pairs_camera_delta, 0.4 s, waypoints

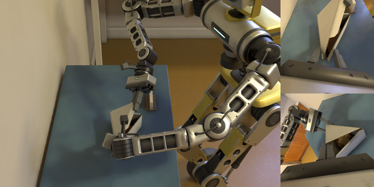R -20 52 1456, -23 92 -33, -69 8 71, 1. L -75 171 1414, -11 4 99, 94 34 9, 40. Base. Camera 1835, 0 -77 -63

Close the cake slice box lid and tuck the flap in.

R: position x=-3 y=+0 z=+3 rotation rx=+5.3 ry=-14.5 rz=+7.3 grip=-1 | L: position x=+0 y=+0 z=+0 grip=-10 | base forward=+0 left=+0 turn_left=+0.0
